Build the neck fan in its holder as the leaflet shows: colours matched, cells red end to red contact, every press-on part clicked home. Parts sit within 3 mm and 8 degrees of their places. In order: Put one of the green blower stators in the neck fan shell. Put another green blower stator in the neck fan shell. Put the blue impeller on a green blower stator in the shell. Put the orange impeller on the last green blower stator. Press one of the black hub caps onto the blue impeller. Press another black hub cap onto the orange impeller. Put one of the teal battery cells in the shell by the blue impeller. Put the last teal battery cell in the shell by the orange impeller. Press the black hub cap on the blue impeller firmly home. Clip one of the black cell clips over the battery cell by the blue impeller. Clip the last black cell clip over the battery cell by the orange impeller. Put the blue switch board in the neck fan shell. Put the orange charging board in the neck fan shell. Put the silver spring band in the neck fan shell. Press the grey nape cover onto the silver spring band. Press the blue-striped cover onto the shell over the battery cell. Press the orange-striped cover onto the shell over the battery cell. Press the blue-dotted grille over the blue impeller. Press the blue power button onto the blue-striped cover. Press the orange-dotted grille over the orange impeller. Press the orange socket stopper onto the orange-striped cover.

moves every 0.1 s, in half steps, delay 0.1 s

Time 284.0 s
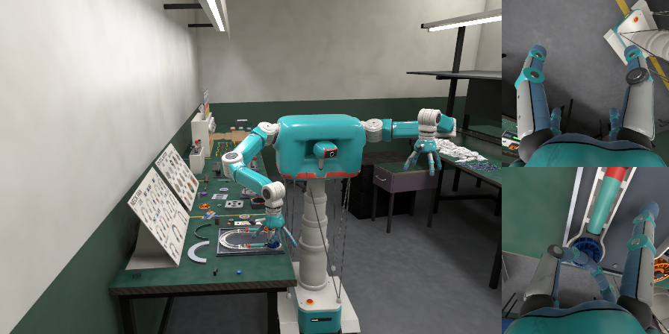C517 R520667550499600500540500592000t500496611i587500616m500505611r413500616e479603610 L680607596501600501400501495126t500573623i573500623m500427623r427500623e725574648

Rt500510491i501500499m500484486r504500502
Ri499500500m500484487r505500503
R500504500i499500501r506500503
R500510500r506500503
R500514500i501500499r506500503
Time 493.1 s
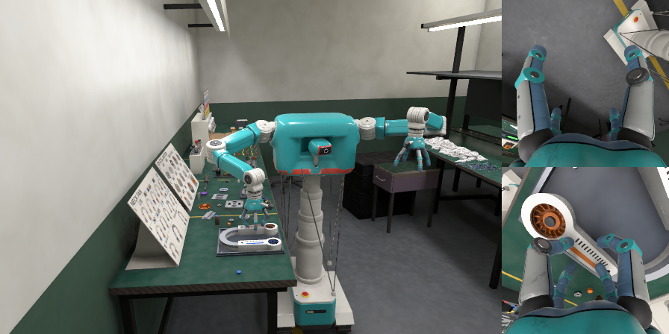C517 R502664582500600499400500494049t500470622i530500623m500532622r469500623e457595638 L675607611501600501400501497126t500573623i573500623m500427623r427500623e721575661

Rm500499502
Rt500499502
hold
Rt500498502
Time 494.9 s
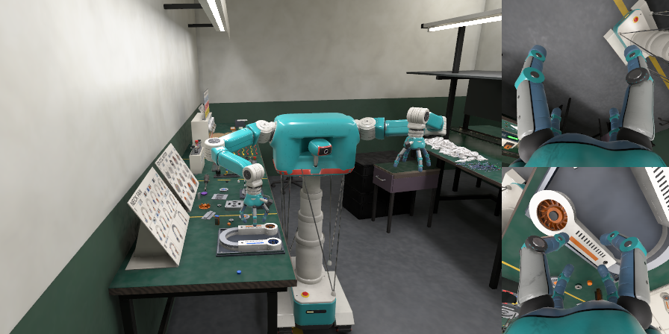C517 R499652584500600500400500496063t500462623i537500623m500539624r463500623e455590640 L675607610501600501400501497126t500573623i573500623m500427623r427500623e721575661

R432472562500514500500
R419494573500516500500
R419498575500516498500m500499500
R421498573500516498500
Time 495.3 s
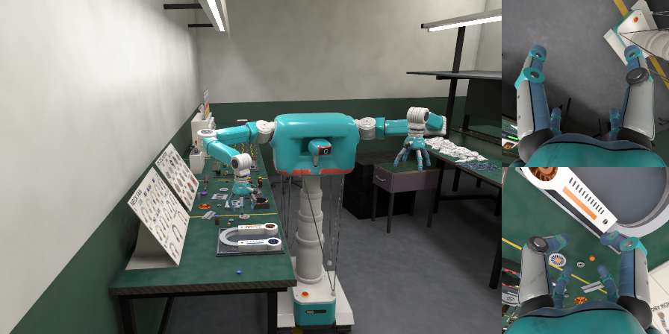C517 R484650597500600499400500506061t500463623i537500623m500538623r463500623e443582657 L675607610501600501400501497126t500573623i573500623m500427623r427500623e721575661

R419498575502516500500
R417498574502516500500
R423498569500516500500
R436498556500514500500
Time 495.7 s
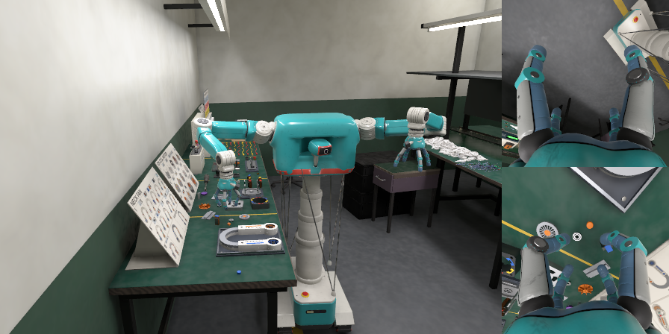C517 R465650614500600500402500519061t500463623i537500623m500537623r463500623e437571675 L675607610501600501400501497126t500573623i573500623m500427623r427500623e721575661

R454498542500510500500
R471498525
R487498513500502500500
R495500506
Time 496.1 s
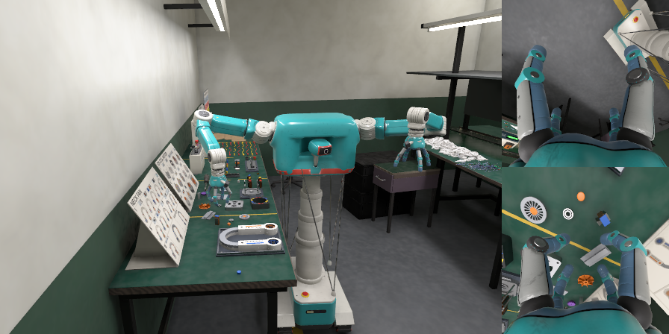C517 R460650619500600499403500523061t500463623i537500623m500537623r463500623e437566682 L675607610501600501400501497126t500573623i573500623m500427623r427500623e721575661

hold
hold
hold
B498500500
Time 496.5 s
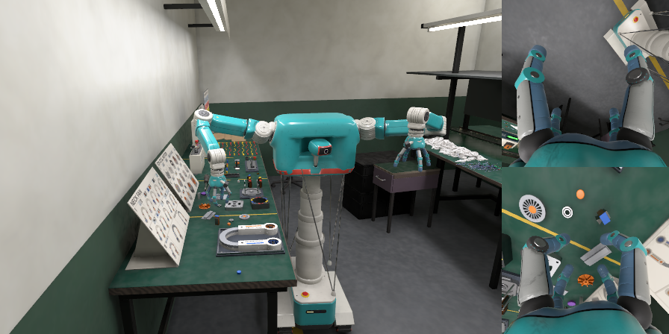C517 R459650619500600499403500523061t500463623i537500623m500537623r463500623e437566682 L675607610501600501400501497126t500573623i573500623m500427623r427500623e721575661

B491500500
B481500500
R499494506500500500500 B471500501
B462500501
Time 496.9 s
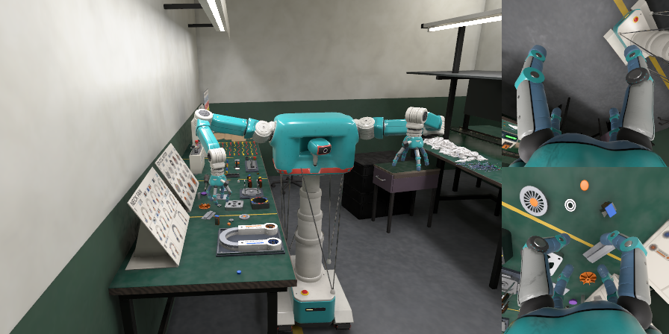C517 R459650629500600500403500523061t500463623i537500623m500537623r463500623e437566690 L675607620501600501400501497126t500573623i573500623m500427623r427500623e721575669

B453500501
B445500502
B440500502
B435500503
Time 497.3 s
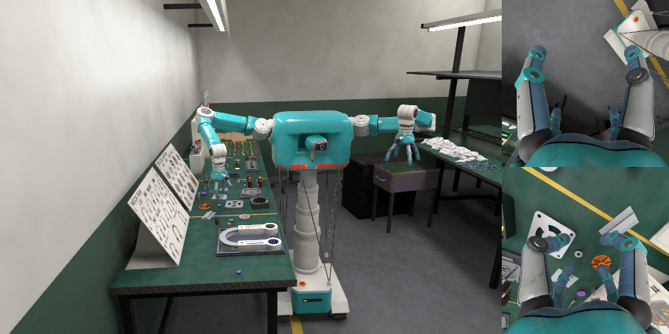C517 R458650649500600500403500523061t500463623i537500623m500537623r463500623e436566712 L674607641501600501400501497126t500573623i573500623m500427623r427500623e720575692

B432500503
B431500503
B431500503
B433500503
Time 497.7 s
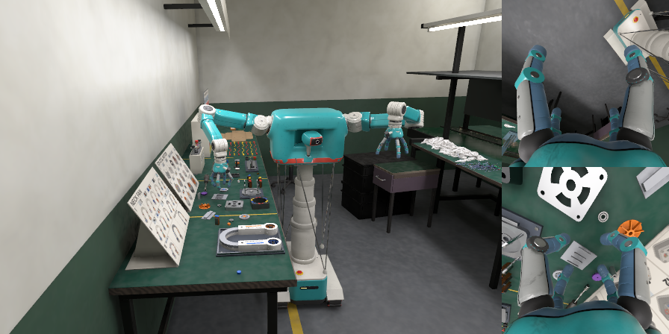C517 R458650678500600500402500522061t500463623i537500623m500537623r463500623e435566741 L674607671501600501400501496126t500573623i573500623m500427623r427500623e719575721

R500498502 B437500502
B444500502
B450500502
B458500502
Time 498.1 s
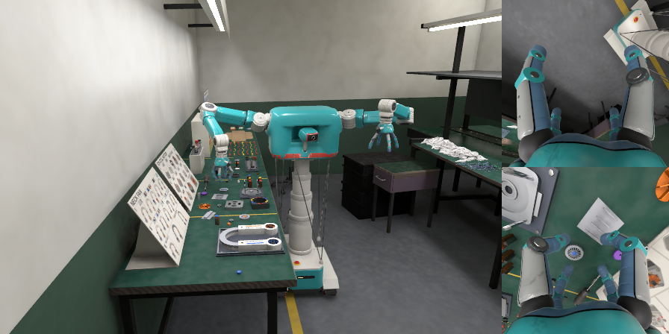C517 R457650703500600500402500522061t500463623i537500623m500537623r463500623e434566765 L673607696501600501400501496126t500573623i573500623m500427623r427500623e719575746

B467500502
B477500502
B487500502
hold
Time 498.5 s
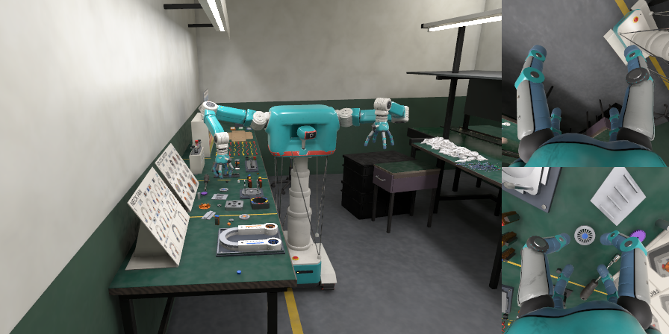C517 R457650713500600500402500522061t500463623i537500623m500537623r463500623e434566775 L673607707501600501400501496126t500573623i573500623m500427623r427500623e718575757

hold
hold
hold
hold
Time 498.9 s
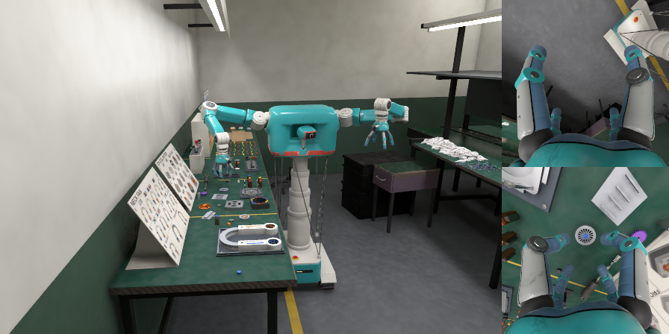C517 R457650713500600500402500521061t500463623i537500623m500537623r463500623e434566775 L673607707501600501400501496126t500573623i573500623m500427623r427500623e718575758

hold
hold
hold
hold
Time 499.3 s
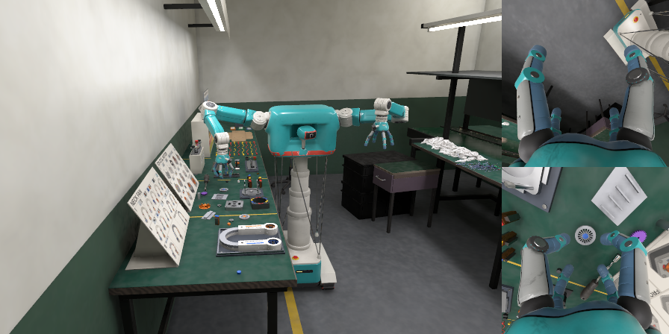C517 R457650712500600500402500521061t500463623i537500623m500537623r463500623e434566775 L673607706501600501400501496126t500573623i573500623m500427623r427500623e718575758

R498508504
R498520504
R495534506
R495542506
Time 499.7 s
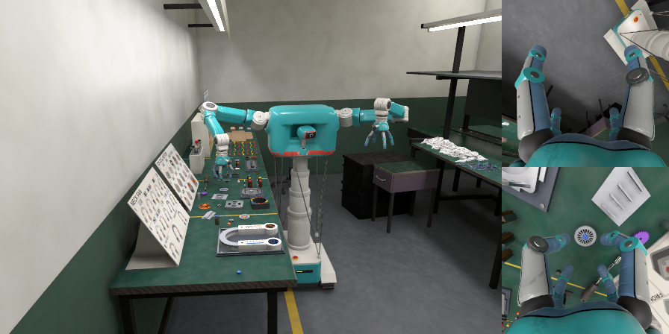C517 R456656713500600500402500521061t500463623i537500623m500537623r463500623e433567774 L673607706501600501400501496126t500573623i573500623m500427623r427500623e718575758

R498538504
R498528502
R500518502
R500508500
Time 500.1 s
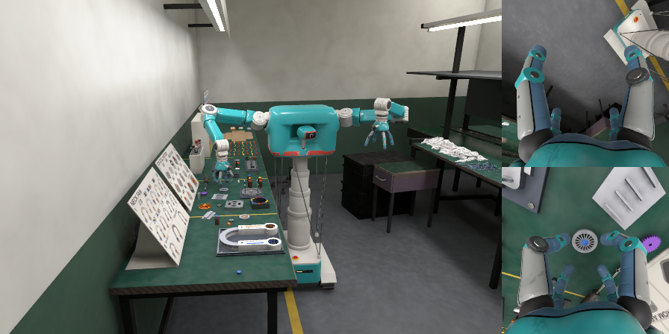C517 R456662714500600500402500521061t500463623i537500623m500537623r463500623e433571772 L673607706501600501400501496126t500573623i573500623m500427623r427500623e718575758

R500502500
hold
R500500502
hold
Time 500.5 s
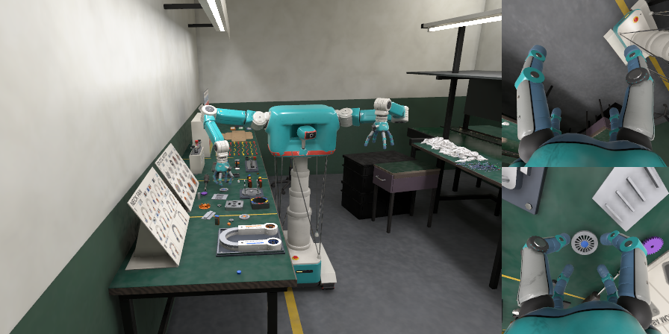C517 R456663713500600500402500521061t500463623i537500623m500537623r463500623e433571772 L673607706501600501400501496126t500573623i573500623m500427623r427500623e718575758

hold
hold
R500506502
R500516502
R500526502
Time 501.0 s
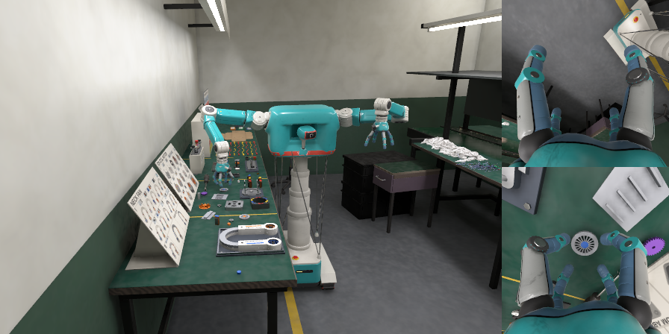C517 R456665714500600500402500521061t500463623i537500623m500537623r463500623e433572772 L673607706501600501400501496126t500573623i573500623m500427623r427500623e718575758

R500530502
R500530502
R500526502
R500520502
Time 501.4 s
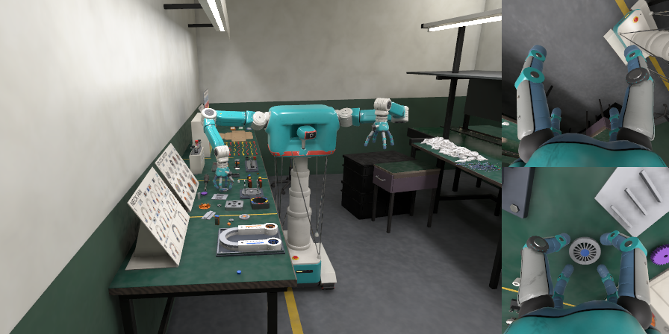C517 R456671714500600500402500521061t500463623i537500623m500537623r463500623e433576770 L673607706501600501400501496126t500573623i573500623m500427623r427500623e718575758

R500512502
hold
hold
hold
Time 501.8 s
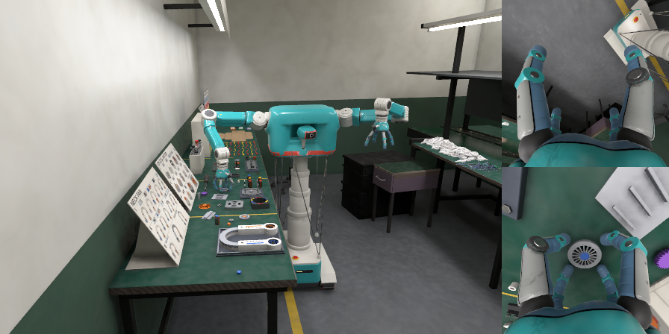C517 R456672714500600500402500521061t500463623i537500623m500537623r463500623e433577770 L673607706501600501400501496126t500573623i573500623m500427623r427500623e718575758

R500502502t500505500i495500500m500495500r505500500
R500498502
Rt500505500
Rt500505500i495500500m500495500r505500500
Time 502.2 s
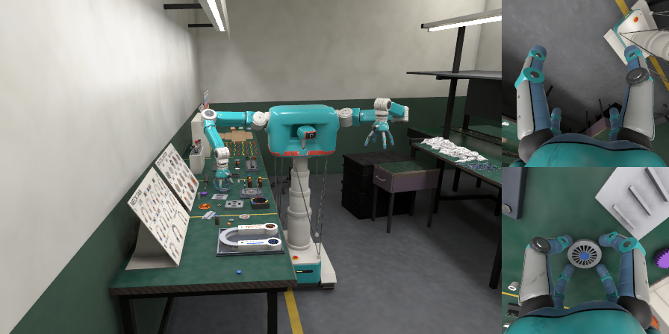C517 R456672714500600500402500521053t500467623i533500623m500534623r467500623e433577770 L673607706501600501400501496126t500573623i573500623m500427623r427500623e718575758

Rt500505500i496500500m500495500r505500500
Rt500505500i496500500
Rt500500499i495500500m500501500r500500501
Rt500503499i496500499m500496499r504500499
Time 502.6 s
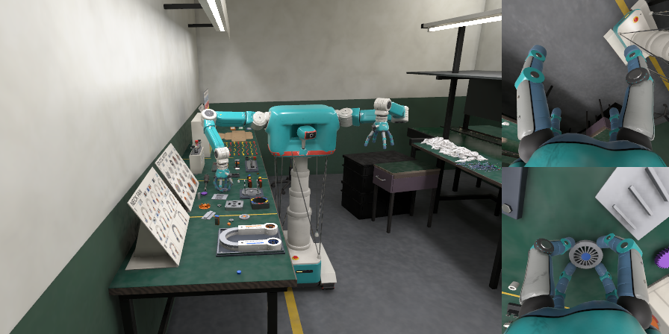C517 R456672714500600500402500521048t500471623i530500623m500532623r469500623e433577770 L673607706501600501400501496126t500573623i573500623m500427623r427500623e718575758

Rt500508498i490500497m500489497r511500497
Rt500512496i485500494m500482494r517500494
Rt500512496i484500494m500482494r518500494
hold
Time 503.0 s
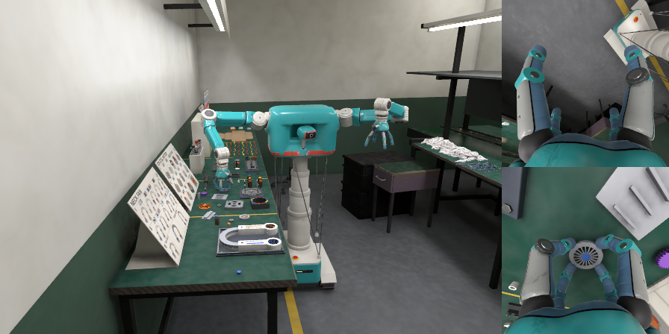C517 R456672714500600500402500521044t500473623i529500622m500530623r471500623e433577770 L673607706501600501400501496126t500573623i573500623m500427623r427500623e718575758

hold
R500490500
R500478500
R500442500
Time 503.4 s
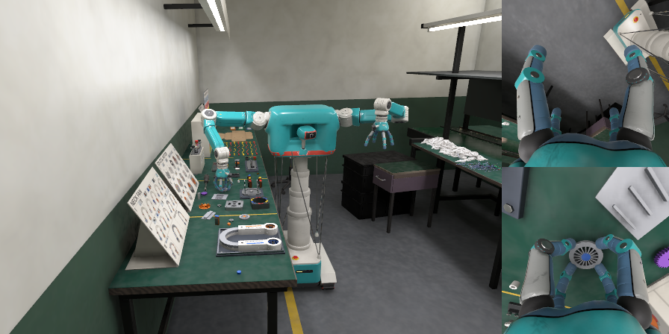C517 R456669714500600500402500521044t500473623i529500622m500530623r471500623e433576770 L673607706501600501400501496126t500573623i573500623m500427623r427500623e718575758

R502410502
R504394504
R506396503500502500500
R518422498500522500500
